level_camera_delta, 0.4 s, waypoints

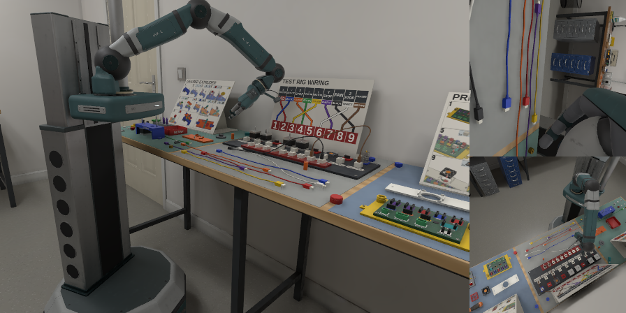R -3 159 1162, -59 69 41, -43 16 -89, 8, tips 15 30 124, 16 63 125, 6 43 74. Base. Camera 297, 1 27 96, 100 -3 0

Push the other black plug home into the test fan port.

R498568485490508515501t500499500i500500500m500500500 B500500500
